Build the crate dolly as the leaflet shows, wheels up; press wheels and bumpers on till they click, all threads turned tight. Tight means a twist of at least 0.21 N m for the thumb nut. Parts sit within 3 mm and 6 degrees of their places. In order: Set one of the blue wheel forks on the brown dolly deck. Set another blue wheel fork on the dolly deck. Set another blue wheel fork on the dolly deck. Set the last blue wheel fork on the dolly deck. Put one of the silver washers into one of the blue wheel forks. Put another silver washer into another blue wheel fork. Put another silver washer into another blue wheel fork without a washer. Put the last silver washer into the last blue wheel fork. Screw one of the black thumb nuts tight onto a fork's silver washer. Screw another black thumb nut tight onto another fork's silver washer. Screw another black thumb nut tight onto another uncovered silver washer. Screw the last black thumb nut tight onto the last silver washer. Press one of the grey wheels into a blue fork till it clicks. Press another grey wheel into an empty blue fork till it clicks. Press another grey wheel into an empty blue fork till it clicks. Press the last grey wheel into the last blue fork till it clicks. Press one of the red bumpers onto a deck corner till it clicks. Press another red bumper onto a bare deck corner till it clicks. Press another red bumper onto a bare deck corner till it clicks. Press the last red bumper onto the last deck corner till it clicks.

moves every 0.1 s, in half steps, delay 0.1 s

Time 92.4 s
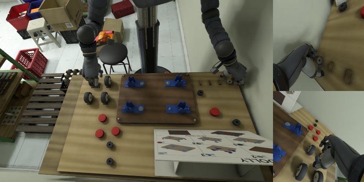C560 R441640347500600499495499400022t516521606i517573608m506543574r490540566l479539560e425626442 L611672354513598515426500567023t516479607i517427608m506456574r490459566l478461560e595632444

L500506500
hold
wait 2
Lt501495500i500505500
hold
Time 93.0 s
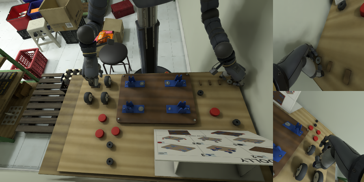C560 R441640347500600499495499400022t516521606i517573608m506543574r490540566l479539560e425626442 L611673354513598515426500567021t516478607i517428608m506456574r490459566l478461560e595632444

Li501505500
Lt500498500i500505500
Li500505500
Lt500498500i500505500
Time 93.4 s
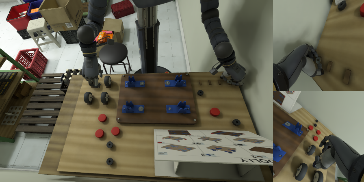C560 R441640347500600499495499400022t516521606i517573608m506543574r490540566l479539560e425626442 L611673354513598515426500567013t517474607i517435608m506456574r490459566l478461560e595632444

Lt501497500i501505500
Lt500499500i500501500
Lt500499499i500502499m500500499r500500499l501499499
Lt500497498i501503498m500500497r500500497l501500497
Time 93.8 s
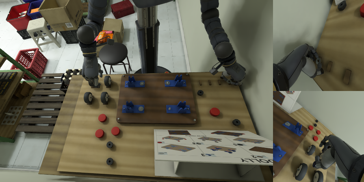C560 R441640347500600499495499400022t516521606i517573608m506543574r490540566l479539560e425626442 L611673354513598515426500567011t517473607i518437608m506456574r490459565l479461559e595632444

Ll501500497
Lt500496498i501505498m500500497r500500497l501500497
Lt500497499m500500497r500500497l501500497
L500500500m500500497
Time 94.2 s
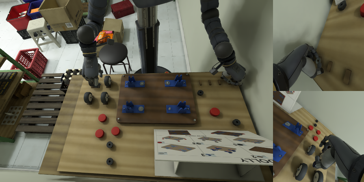C560 R441640347500600499495499400022t516521606i517573608m506543574r490540566l479539560e425626442 L611672354513598515426500567010t518471607i518437608m506456569r490460561l479461555e595632444

Lm500500497r500500497l500500498
L500484500
L500454500m500500497r500499498l500499499e512494493
L496426498e515492485
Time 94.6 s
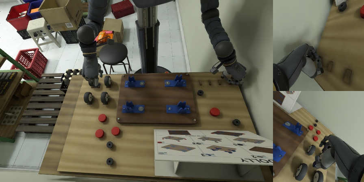C560 R441640347500600499495499400022t516521606i517573608m506543574r490540566l479539560e425626442 L611666354513598515426500567010t518471607i518437608m506456566r490459559l479460553e596631443

L488408495500504500500
L467412485500514500500m500499499r500499499l500499499
L439432473500526500500
L416452464502532500500
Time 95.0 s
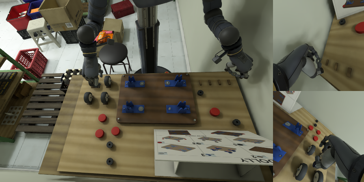C560 R441640347500600499495499400022t516521606i517573608m506543574r490540566l479539560e425626442 L603650351515598513433500575011t518471607i518437608m506455565r490458558l479459553e597630437

L406466460502536500500
L406478460500538500500
L406486460500538502500e496488460
L406492460500538502500e506482456
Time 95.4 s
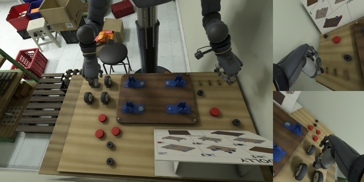C560 R441640347500600499495499400022t516521606i517573608m506543574r490540566l479539560e425626442 L580644341519598508460500592011t518471607i518437608m506455564r490458558l479459552e593628427

L408496460500538500500e506478454
L408500460500538502500e500478454
L408504460500536502500e486482459
L406508460498536502500e472488463
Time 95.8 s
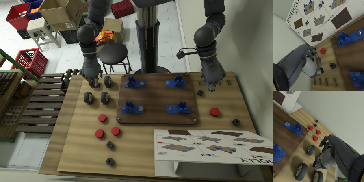C560 R441640347500600499495499400022t516521606i517573608m506543574r490540566l479539560e425626442 L559645331520598503488499599011t518471607i518437608m506455564r490458558l479459552e592624417

L406512462498538502500
L406518462500538502500
L406524460500538502500
L410534460498536500500
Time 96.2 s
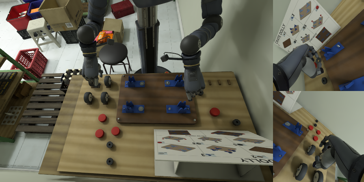C560 R441640347500600499495499400022t516521606i517573608m506543574r490540566l479539560e425626442 L541648323520598498513499599011t518471607i518437608m506455564r490458558l479459552e584621409

L414546462498534500500
L431554471500528502500e475484473
L455562482500520502500e495484478
L480550489498510502500e500492490
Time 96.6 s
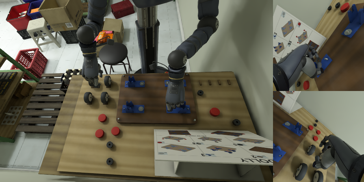C560 R441640347500600499495499400022t516521606i517573608m506543574r490540566l479539560e425626442 L525661316520598494535499594011t518471607i518437608m506455564r490458558l479459552e578617403

L494524496
hold
hold
hold
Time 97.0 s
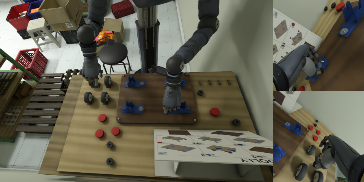C560 R441640347500600499495499400022t516521606i517573608m506543574r490540566l479539560e425626442 L525663316519598493535500594011t518471607i518437608m506455564r490458558l479459552e577617403

L502502500
hold
L500506502
L500508502
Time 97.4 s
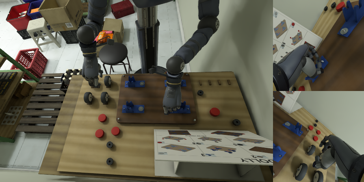C560 R441640347500600499495499400022t516521606i517573608m506543574r490540566l479539560e425626442 L525663316519598493535500594011t518471607i518437608m506455564r490458558l479459552e577618403

L500510500
L500512500
L500512500
L500510500
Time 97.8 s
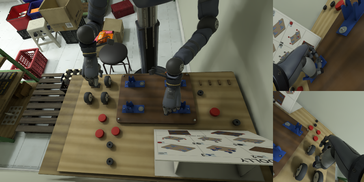C560 R441640347500600499495499400022t516521606i517573608m506543574r490540566l479539560e425626442 L525666316519598493535500594011t518471607i518437608m506455564r490458558l479459552e577618403

L500510502
L500510502e504498498
L500512500e506496496
L500510500e504498496
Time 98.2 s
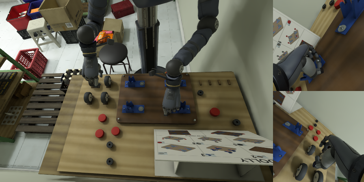C560 R441640347500600499495499400022t516521606i517573608m506543574r490540566l479539560e425626442 L525668316519598493535500594011t518471607i518437608m506455564r490458558l479459552e577618403

hold
hold
hold
L500500500t500499499i500502499
Lt500501500i500499500
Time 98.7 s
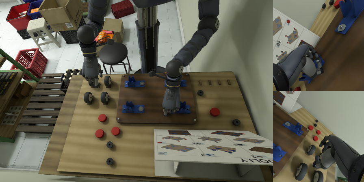C560 R441640347500600499495499400022t516521606i517573608m506543574r490540566l479539560e425626442 L525668316519598493535500594011t518471607i518437608m506455564r490458558l479459552e578618403

L500498500t500502500i500498500
L500496500t500504500i500497500
L500490500t499505500i499494500m500500501r500500501l500500501
L502476500t499506500i499492500m500501505r500500502
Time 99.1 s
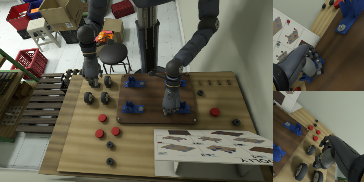C560 R441640347500600499495499400022t516521606i517573608m506543574r490540566l479539560e425626442 L525668316519598493535500594015t518474607i518434608m506455564r490458558l479459552e578617403

L502460500i499494500m500500506l501502503
L500448500m500500506r500500502l501503503
L500448500m500500505l501502503
L500468500r499500502l500500502
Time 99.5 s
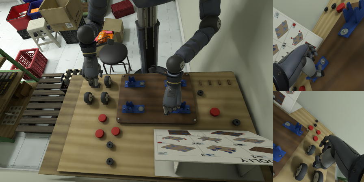C560 R441640347500600499495499400022t516521606i517573608m506543574r490540566l479539560e425626442 L525657316519598493535500594023t517479607i517427608m506456572r490458561l479462556e579616401

Ll500500502
Lr500500502
L500500500r500500502l500500502
hold
Lt500501504i500497506m499501505r500501501
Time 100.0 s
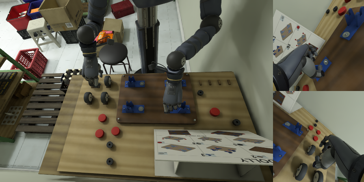C560 R441640347500600499495499400022t516521606i517573608m506543574r490540566l479539560e425626442 L525656316519598493535500594023t517480607i517427608m506456574r490458564l479462559e579616401

Lt501509513i501486515m499496523r500501501
Lt501521516i502475516m498477542r500501501
Lt501528511i504474508m500445543r500501501
Lt499521504i506486502m499445526r500500501
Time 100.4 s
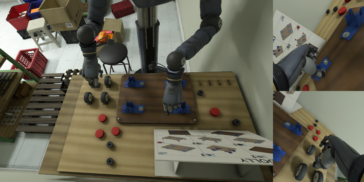C560 R441640347500600499495499400022t516521606i517573608m506543574r490540566l479539560e425626442 L525656316519598493535500594081t518505624i519398625m504419624r490460565l479462559e579616401

Lt498511500i505493499m502462507r500500501
Lt498505499m502485500
hold
Ll500499500
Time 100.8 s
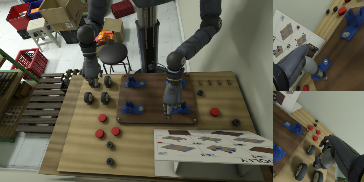C560 R441640347500600499495499400022t516521606i517573608m506543574r490540566l479539560e425626442 L525656316519598493535500594096t516512623i523394624m507394626r490460566l478461559e579616401

Rt501498504i500504505m500500504 Lt499500500
Rt501490513i501514514m499505522
Rt501478517i503525516m499527543
Rt500472512i505525510m500552544
Rt500478504i506513503m501555526
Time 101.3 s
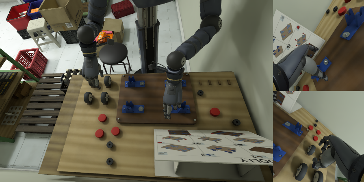C560 R441640347500600499495499400056t518505623i518595624m505558610r490540566l479539560e425626442 L525656316519598493535500594096t515512623i523394624m507394626r490460566l478461559e579616401

Rt498489499i504507499m501534506
Rm501516499
Rt498499499
hold
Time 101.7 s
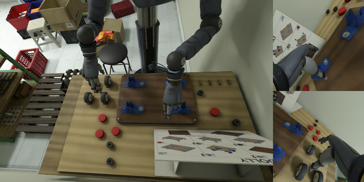C560 R441640347500600499495499400096t516489623i523604625m506604625r490540566l479539560e425626442 L525656316519598493535500594096t515512623i523394624m507394626r490460566l478461559e579616401

Rt499499500
R502500498t500507502i500497501m500496501 L502496500t500497501i500503501m500503500
R518494489t500517502i500488501m500487501 L504472502t500489501i500512501m500511499
R537488478 L512448505500496502500t500488501m500511500
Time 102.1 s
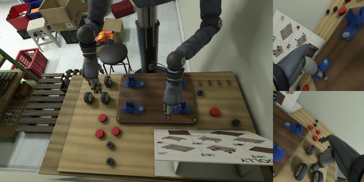C560 R442640346500600499495499400089t515496625i523599626m506601626r490540566l479539560e425627440 L525654317519598493535500594094t515508624i523399626m507399625r490460566l478461559e580615401

R555494466t500510500i501491499m500489500 L535448517500482506500t500488500i500512500m500512500
R566506459t500508499i501492499m500489499 L561462529500470508500t500489500i501511500m500512500
R570520459t500510500i500490500m500489500 L574478535500464508500t500488500i500512500m500512500
R564534461t500512500i500488500m500488500 L576490537500464510500t500487500i500512500m500512500e542518538
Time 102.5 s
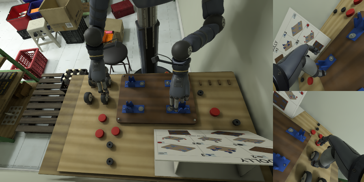C560 R454640339500600500495500400064t515508624i524587625m506587625r490540566l479539560e431631428 L534645321515599496520501598066t515494625i524413626m507413625r490460566l478461559e587618405

R545544472t500511500i500488500m500488500 L574500537500464510500t500495500i500502500m500502500
R525546485t500509500i500488500m500488500 L574506537500464508500t501477497i499510499m499510498r500500498l501500499
R512532495t500509500i500488500m500487500 L574514537500464510500t500497500i500503500m500504500r500500501l501500500
Rt500510500i500487500m500487500 L574522537500464510500t501490498i500507499m500507499r500500499
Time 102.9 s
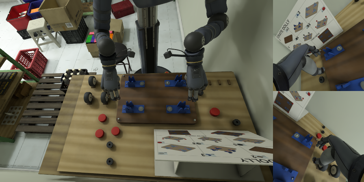C560 R463650333500600500495500400032t515522625i524570626m506570626r490540566l479539560e436632427 L553646330507600499488502599035t515475624i523425625m506425624r490460565l479461559e595622416

Rt500511500i500494500m500494500 L574536537500464508500t500508501i501499500m500499501r500500501
Rt500504500i500494500m500495500 L570550535500466508500
Rt500504500 L551558526500474506500
Rt500507497i499494498m500494498r500500499l500500499 L531560515500484504500e509508534
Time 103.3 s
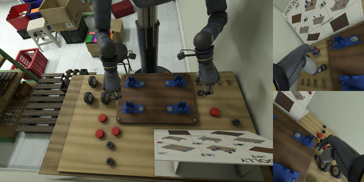C560 R463650334500600499495499400015t515531625i524561626m506561626r490540566l479539560e436632427 L567656338500600500465501594043t515482624i524424625m506424625r490460566l479461559e599627428

Rt500502500i500499500m500499500r500501500l500499500 L512540505
Ri500501500 L504514502
hold
Rm500501500
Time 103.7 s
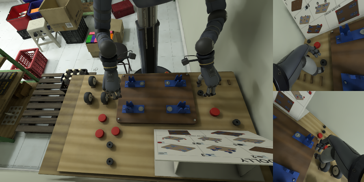C560 R463650334500600499495499400012t515533625i524560625m506560626r490541566l479539560e436632427 L569661339500600500462500592043t515482625i524424625m506424625r490460566l479461559e600627431

L498502500
L498512500
L498526500
L498530500
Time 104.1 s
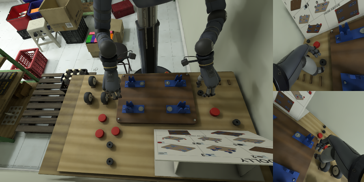C560 R463650334500600499495499400012t515533625i524560625m506560625r490541566l479539560e436632427 L568665339500600500462500593043t515482625i524424625m506424625r490460566l479461559e599627431

L498526500
L500518500
L500512500
hold
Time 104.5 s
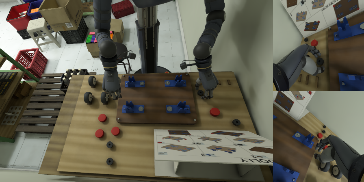C560 R463650334500600499495499400012t515533625i524560625m506560625r490541566l479539560e436632427 L568669338500600500462500593043t515482625i524424625m506424625r490460566l479461559e599628432

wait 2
Lt500494500i500504500m500505500
hold
Lt500494500i500504500m500505500
Lt500495500i500504500m500505500
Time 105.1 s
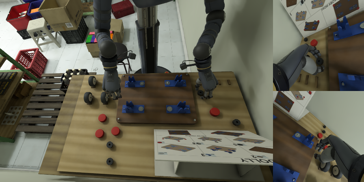C560 R463650334500600499495499400012t515533625i524560625m506560625r490541566l479539560e436632427 L568669338500600500462500593033t515477625i524428625m506429625r490460566l479461559e599628432

Lt500496500i500504500m500505500
Lt499496500i500504500m500505500
Lt499495500i500504501m500505500
Lt499500500i500504501m500501500
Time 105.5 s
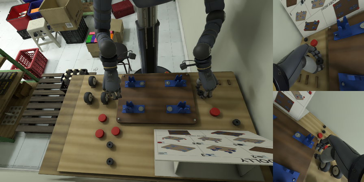C560 R463650334500600499495499400012t515533625i524560625m506560625r490541566l479539560e436632427 L568669338500600500462500593025t515473625i524433625m506433626r490460566l479461559e599628432

Li500505500m500500499
Lt500500499i500507499
Lt501493499i499503499m500503499
Lt501487497i499503499m500506499r500500498l500500499
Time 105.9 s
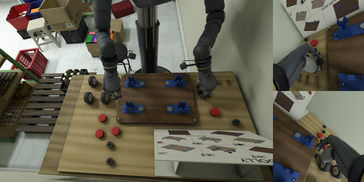C560 R463650334500600499495499400012t515533625i524560625m506560625r490541566l479539560e436632427 L568669338500600500462500593024t515474625i524438626m506434625r490460566l479461559e599628432

Lm500505499r500500497l500500497
Lt501488497i499504498m500506498r500500497
Li499505498r500500497l501500497
Lr500500497
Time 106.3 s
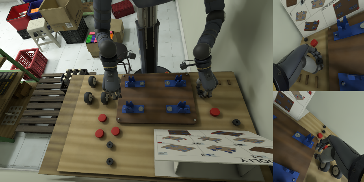C560 R463650334500600499495499400012t515533625i524560625m506560625r490541566l479539560e436632427 L568669339500600500462500593022t515472624i524436625m506434626r490460563l479461556e599628432

Lr500500497l501499498
Lr500500497l500500498
hold
L500488500r500499497l500500498
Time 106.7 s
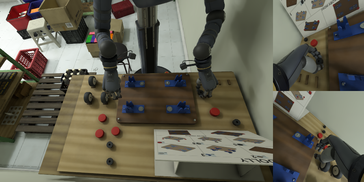C560 R463650334500600499495499400012t515533625i524560625m506560625r490541566l479539560e436632427 L568669338500600500462500593022t515472624i524437625m506434625r490460559l479460554e599628432

L498462500
L490436494
L473420487502504500500t500489497r499499499l500499499
L455420478502510500500e484486445
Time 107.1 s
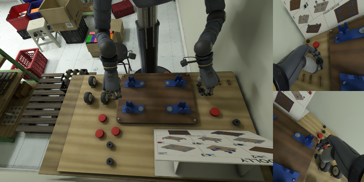C560 R463650334500600499495499400012t515533625i524560625m506560625r490541566l479539560e436632427 L566659338500600500462500593022t515472624i524437625m506434625r490459557l479460552e598627428

L437430469500514500500e471482437
L424446461500514500500i500504499m500507497r500499499l500499499e457482436
L416466458500516500500e449482438
L410484456500518500500e446480444
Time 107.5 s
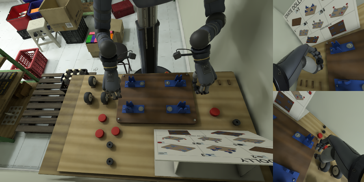C560 R463650334500600499495499400012t515533625i524560625m506560625r490541566l479539560e436632427 L549644329500600500474500596022t515472624i524437625m506434625r490458556l478458551e589623414

L408498456500518500500
L412516458500518500500t500488497i499505499r500499500
L420536459498516500500t500486496m500508497e458480464
R500500500 L435550469498512500500t500485496i499506499m500509497e482476465
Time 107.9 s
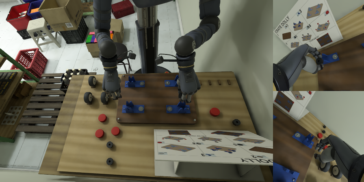C560 R463650334500600499495499400012t515533625i524560625m506560625r490541566l479539560e436632427 L530648320501600501487500599022t515472624i524437625m506434625r490457556l478458551e578618404

L461558480498508502500e503476472
L484550491500504502500e511484483
L498526498e508494494
hold
